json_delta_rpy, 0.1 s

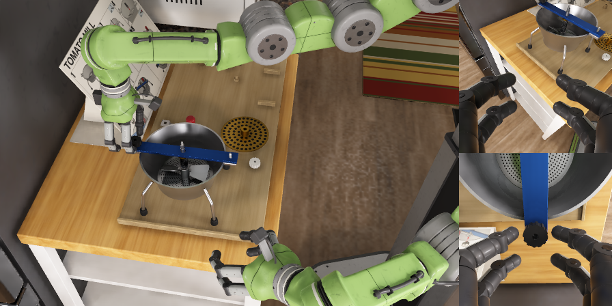R 709 -189 175, -1 -1 -100, 34 94 -1, 36, tips 19 -26 147, 18 26 147, -18 26 147, -18 -26 147. L 535 167 222, 38 -72 -58, -88 -47 0, 44, tips 18 30 146, 18 -30 146, -18 -30 146, -18 30 146. Base. Camera 629 595 1003, -12 -64 -76, -98 19 0

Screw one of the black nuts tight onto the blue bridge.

{"right": {"position": {"x": -0.1, "y": 3.6, "z": 0.1}, "rotation": {"roll": 0.2, "pitch": -0.2, "yaw": 12.0}, "grip": 0.28}}
